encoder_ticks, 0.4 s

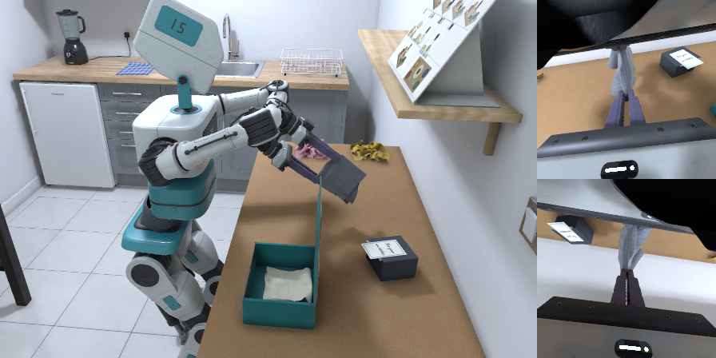R joints 115 4 -101 100 59 -83 -79, 556 53 1056, 82 0 -58, 0 100 0, 3. L joints 100 23 -103 129 39 -95 109, 494 54 968, 82 0 -58, 0 -100 0, 11. Torso joints 311. Base. Camera 458 -1298 1673, -8 88 -47, 100 10 0
3360,2091,895,3188,2714,1099,1153,3,3186,2306,881,3516,2497,970,3288,11,311,0,0,2048

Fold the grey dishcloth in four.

3361,2090,896,3188,2714,1098,1153,35,3186,2306,881,3516,2497,971,3288,7,311,0,0,2048
